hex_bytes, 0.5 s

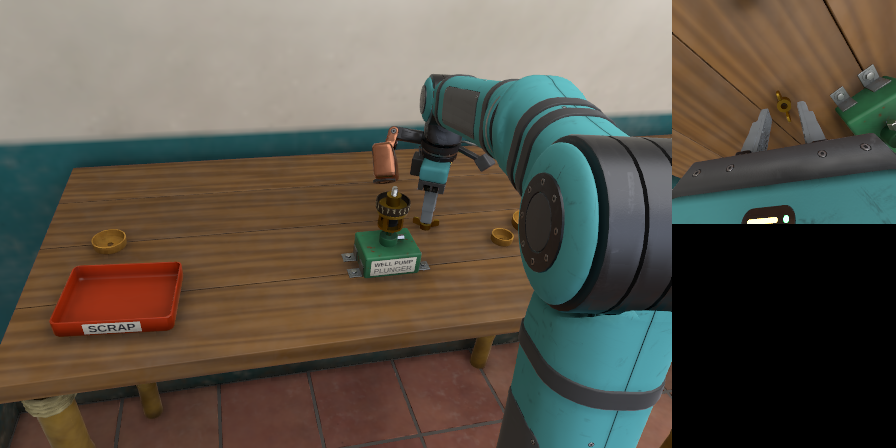R 206 535 824, 0 100 1, -30 1 -96, 38. Camera 1416, 3 57 82, 100 -5 0

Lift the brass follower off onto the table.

77E9822C08F481080178B
